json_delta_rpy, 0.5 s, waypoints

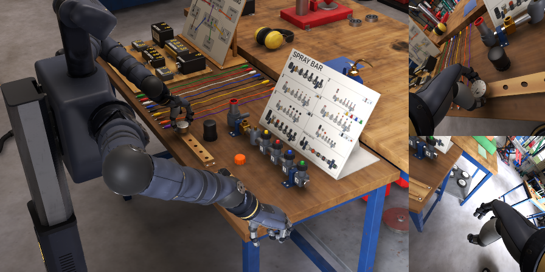R 337 -468 982, 1 1 -100, 98 -18 0, 48, tips 15 15 125, 24 78 125, 6 78 126, -10 40 66, -21 39 59. L 423 251 907, 0 0 -100, -94 -35 0, 44, tips 15 -16 124, 24 -76 125, 6 -75 125, -10 -40 61, -21 -40 55. Base. Camera -232 -1348 1985, 35 76 -55, 89 -45 -5

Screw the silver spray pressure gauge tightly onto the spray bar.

{"right": {"position": {"x": -0.1, "y": -0.1, "z": 0.0}, "grip": 0.49, "thumb": {"thumb_x": -0.2, "thumb_y": 0.4, "thumb_z": 0.2}, "index": {"index_x": -0.1, "index_y": -0.7, "index_z": 0.0}, "ring": {"ring_x": -0.1, "ring_y": 0.2, "ring_z": 0.0}, "little": {"little_x": 0.2, "little_y": 0.0, "little_z": 0.0}}, "left": {"position": {"x": 5.8, "y": -4.3, "z": 41.0}, "rotation": {"roll": 0.0, "pitch": 0.0, "yaw": 5.0}, "grip": 0.30, "thumb": {"thumb_x": 0.8, "thumb_y": -11.3, "thumb_z": -1.7}, "index": {"index_x": -0.8, "index_y": 6.8, "index_z": -1.0}, "middle": {"middle_x": 0.0, "middle_y": 5.5, "middle_z": -2.0}, "ring": {"ring_x": 0.0, "ring_y": -0.9, "ring_z": -3.9}, "little": {"little_x": -0.3, "little_y": -0.8, "little_z": -2.7}}}
